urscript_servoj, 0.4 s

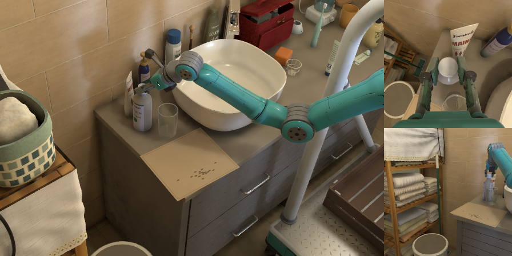R joints 55 38 78 -10 -71 -168, 748 -716 190, 27 -67 -70, -93 -37 0, 31. Camera 1556 333 1340, -50 -49 -71, -75 66 7
servoj([0.9684, 0.6659, 1.3641, -0.1685, -1.2447, -2.9259])
rq_move(172)

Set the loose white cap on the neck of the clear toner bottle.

servoj([0.9280, 0.6900, 1.3027, -0.3232, -1.2747, -2.7141])
rq_move(188)
